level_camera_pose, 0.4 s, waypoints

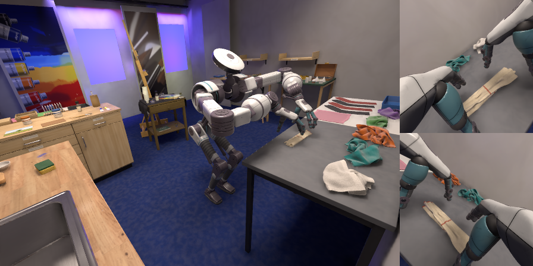R 550 524 1101, 13 99 1, 82 -11 -56, 119, tips 21 -14 152, 29 124 155, 5 130 155. L 681 524 1202, -4 100 -9, -41 7 91, 119, tips 22 14 152, 30 -130 154, 6 -130 155. Base. Camera 1407, -3 41 91, 100 8 0
R637631525513599501582489444119t500500500i500500500m500500500 L670631551496600491459507591119t500500500i500500500m500500500 B500500500

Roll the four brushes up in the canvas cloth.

R635630517502600501594499467119i500506498 L679630554499600500481500598119t500499500
